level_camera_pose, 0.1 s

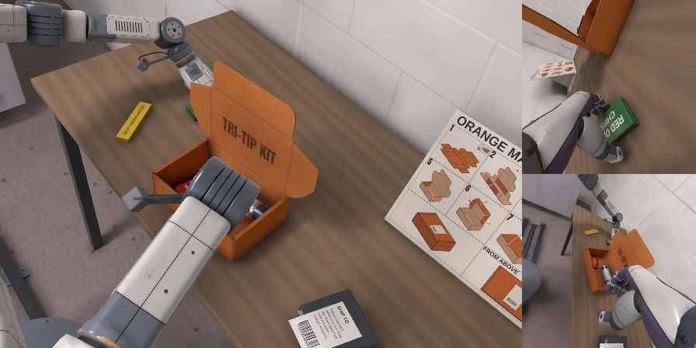R -37 669 508, 0 100 0, -8 0 100, 37, tips 15 21 124, 21 73 125, 4 73 125, -13 74 122, -28 76 109. L -82 962 1145, 33 92 19, -50 0 86, 81, tips 15 1 124, 20 -95 125, 4 -95 125, -13 -96 122, -27 -95 107. Base. Camera 1798, 5 73 68, 100 -7 0
R491667377500600500492500600037t500500500i500500500m500500500r500500500l500500500 L480740536533592519450500586081t500500500i500500500m500500500r500500500l500500500 B500500500

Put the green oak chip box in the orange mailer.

L480741536533592519450500586057t500488500i501513500m500513500r500512500l500512502
